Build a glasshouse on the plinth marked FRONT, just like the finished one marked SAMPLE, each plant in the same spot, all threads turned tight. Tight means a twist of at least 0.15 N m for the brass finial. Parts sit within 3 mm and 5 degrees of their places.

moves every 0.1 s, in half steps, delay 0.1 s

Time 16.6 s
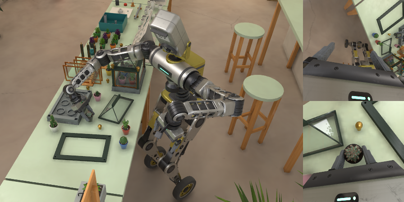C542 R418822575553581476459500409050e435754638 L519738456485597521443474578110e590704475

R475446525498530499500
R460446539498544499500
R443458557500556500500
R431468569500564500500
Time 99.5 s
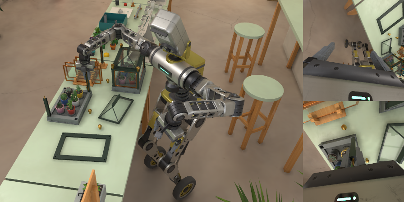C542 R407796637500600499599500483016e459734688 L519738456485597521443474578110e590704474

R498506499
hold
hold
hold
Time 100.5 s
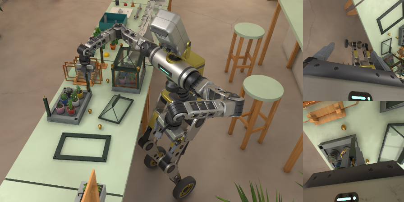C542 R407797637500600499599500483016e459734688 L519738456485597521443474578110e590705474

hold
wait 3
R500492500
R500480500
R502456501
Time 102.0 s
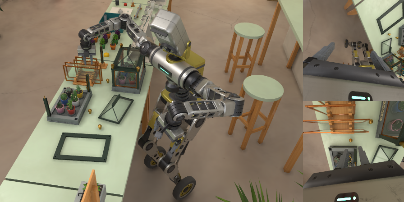C542 R409778659498599511599501511030e469717693 L519738456485597521443474578110e590704474

R487506626521450507500e546468512
R478506625520448509500
R472504622519446511500
R466504621520444514500
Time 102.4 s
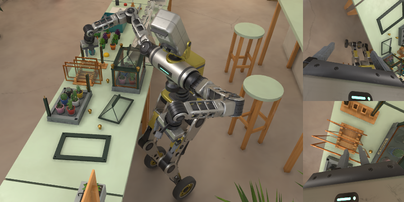C542 R406779687487597523588501547030e480709696 L519738456485597521443474578110e590704474

R461504618521440516500
R455506612518436521500
R450506605516434525500
R454506586514438524500
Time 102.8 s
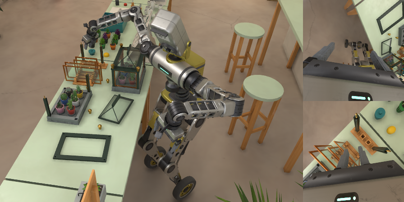C542 R398780713465590525559501581030e486709698 L519738456485597521443474578110e590704474

R459508569511444522500
R470508550507456520500
R479508529504470514500
R489504515503484506500
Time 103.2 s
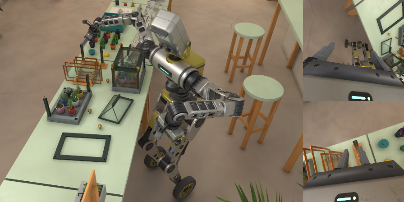C542 R389782729442581513522500598030e488720701 L519738456485597521443474578110e590704474

R495502502501494503500
R498500499
hold
hold
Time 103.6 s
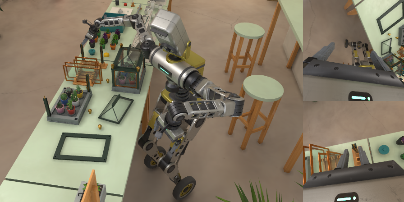C542 R388782731439579509515500599030e488724702 L519738456485597521443474578110e590704474

R500502500
R497508501501500503500
R492516502501500507500
R481530505501500507500
R470542508499500506500
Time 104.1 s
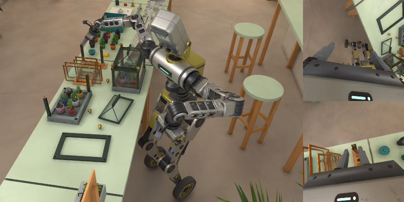C542 R387784731437577509515500599030e487725702 L519738456485597521443474578110e590704474

R465546505
R468538505
R480524503
R490512501
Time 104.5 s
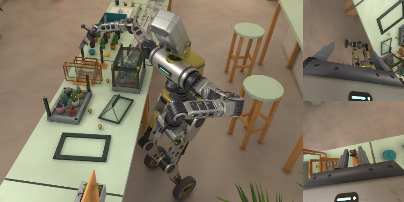C542 R380793733435576508515501599030e479731700 L519738456485597521443474578110e590704474

hold
hold
R500500500502500501470
hold
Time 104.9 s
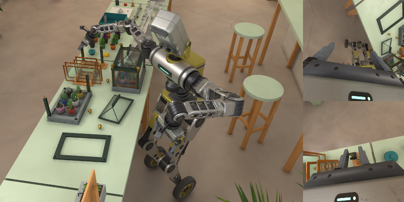C542 R379795733435576509515501599030e477732699 L519738456485597521443474578110e590704474

hold
hold
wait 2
R500492500
R500482500
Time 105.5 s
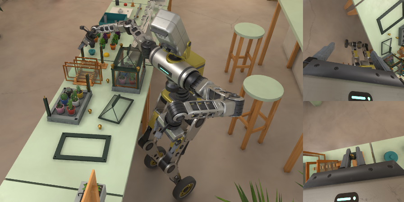C542 R379795733435575509515500599016e477732699 L519738456485597521443474578110e590704474

R502466501e509494505
R503450499e515488506
R501436489e517482507
R499426477
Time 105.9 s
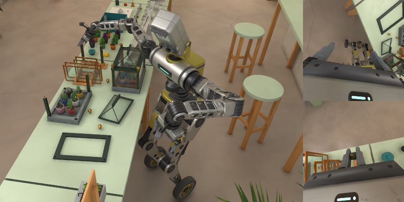C542 R379786733435575509515501599016e479730700 L519738456485597521443474578110e590704474

R492422457498500499500
R486420439
R482422426501500498500
R482424418e496478495
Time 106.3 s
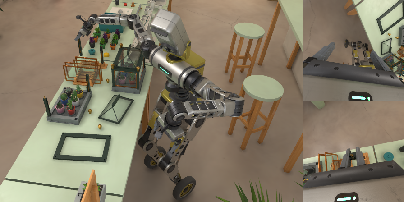C542 R377769722436576509515501599016e483723700 L519738456485597521443474578110e590704474

R478432412e490490494
R478446405498500499500
R476466397
R474482391
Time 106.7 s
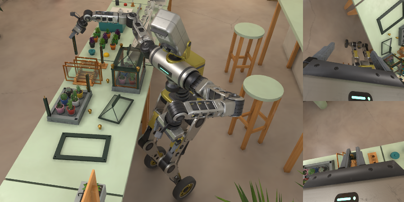C542 R373755702437577510515500599016e480720699 L519738456485597521443474578110e590704474

R473494389499500497500
R474502387
R474516391
R477530398500500500500
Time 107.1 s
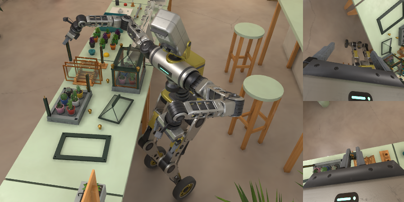C542 R367755678438578510515500599016e470723695 L519738456485597521443474578110e590704474

R480552406
R480568413
R482580418499500497500
R484584427
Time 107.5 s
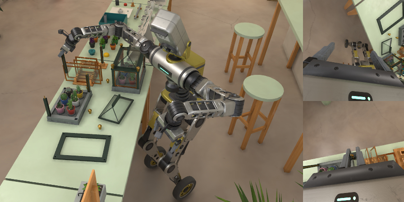C542 R362767657438578510516500599016e460731689 L519738456485597521443474578110e590704474

R488582440
R492572454
R495552472
R498532487
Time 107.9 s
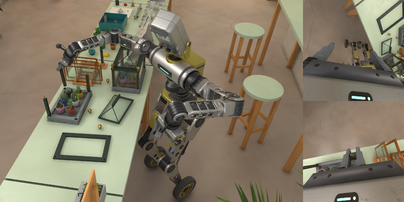C542 R360784645439579510516500599016e453741682 L519738456485597521443474578110e590704474

R499514497
hold
hold
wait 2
R502498501
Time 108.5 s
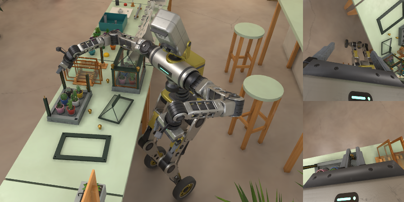C542 R359787644439579510516500599016e452742681 L519738456485597521443474578110e590704474

R506498501
R508500502501500498500
R508502502
R504504500
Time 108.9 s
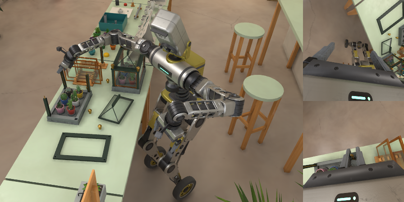C542 R360787645439579510516500599016e453742681 L519738456485597521443474578110e590704474

R503508499
R502510501
R500512500
R500516500
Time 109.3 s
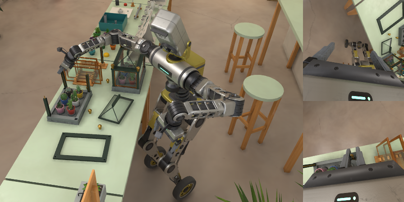C542 R361788645439579510516500599016e453741682 L519738456485597521443474578110e590704474

R500520500
R500526500
R498502499
hold
hold
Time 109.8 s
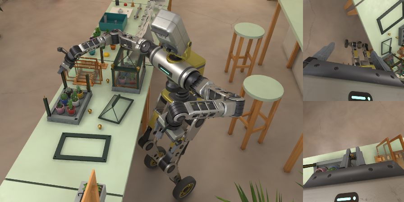C542 R361788645439578510516500599016e453741682 L520738456485597521443474578110e591704474

R502502501
hold
hold
R502498501
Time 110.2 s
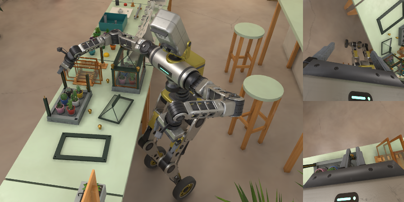C542 R361788645439579510516500599016e453742682 L519738456485597521443474578110e590704474

R502494501
R500488500
R498486499
hold
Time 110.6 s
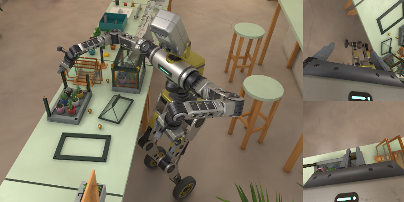C542 R361786645440579510516500599016e453741682 L519738456485597521443474578110e590704474

hold
hold
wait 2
R500502500500502500500
R500506500499502502500
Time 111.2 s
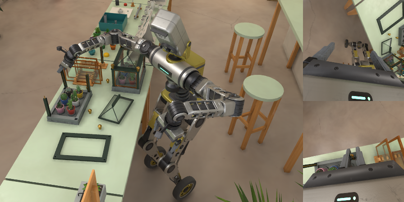C542 R361786645439579510516500599016e453741682 L519738456485597521443474578110e590704474

R500508500
R502510501
R502512501
R500512500
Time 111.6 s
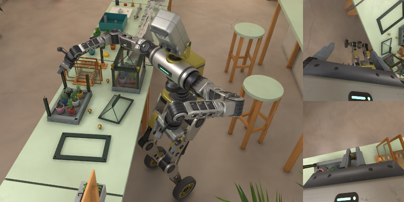C542 R361788645439578510517500599016e453741682 L519738456485597521443474578110e590704474

R500514500
R500520500
R497502501
R498502499
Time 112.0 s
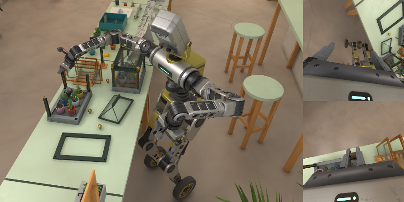C542 R361788645438578510517500599016e453741682 L520738456485597521443474578110e590704474

hold
hold
hold
hold
R503498499
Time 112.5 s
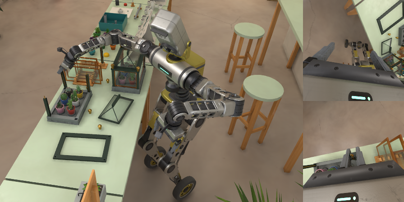C542 R361788645439578510517500599016e453742682 L519738456485597521443474578110e590704474

R502492501
R499488502
R497488501
R500492500
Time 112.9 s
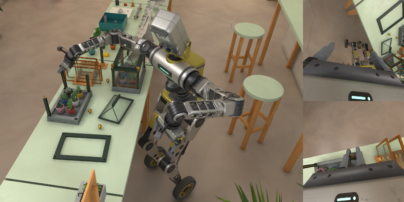C542 R361786645439579510517500599016e453741682 L519738456485597521443474578110e590704474

hold
R500498500
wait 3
R500500500501500503500
R498500499502500505500
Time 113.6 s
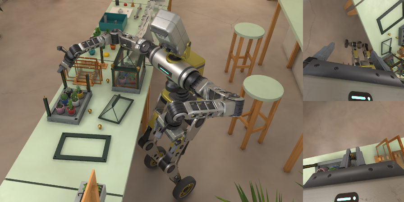C542 R361785645439579510517500599016e453741682 L519738456485597521443474578110e590704474

R499498502502500508500
R499500502
R500502500501500503500
R498504499501500503500
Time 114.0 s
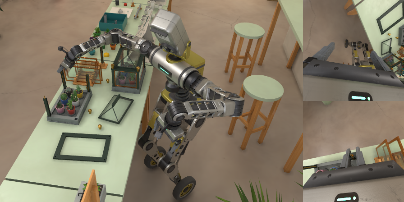C542 R361785645435576511517500599016e454741683 L519738456485597521443474578110e590704474

R500508500
R502510501
R502510501
R500510500
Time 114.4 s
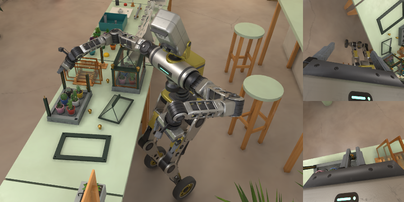C542 R361787645434575511517500599016e454741683 L519738456485597521443474578110e590704474

R500512500
R500512500
R500510500
R500510500
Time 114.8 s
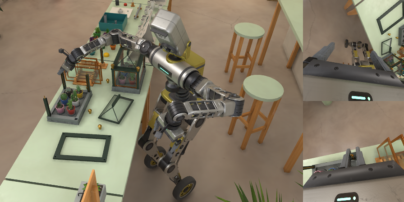C542 R361790645435575511517500599016e454741682 L519738456485597521443474578110e590704474

R500510500
R500510500
R500510500
R500510500
